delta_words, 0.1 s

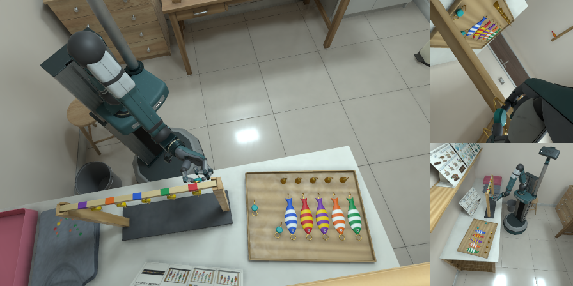R -135 778 198, 17 -17 -97, 98 14 15, 13, tips 18 27 107, 17 66 108, 6 44 67. Base. Camera 1908, -9 91 40, 99 10 0

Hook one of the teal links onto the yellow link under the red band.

R right 3 up 1 near 18 tipaway 1 cw 1 close 2t500501500i500497499m500500500 B500500500
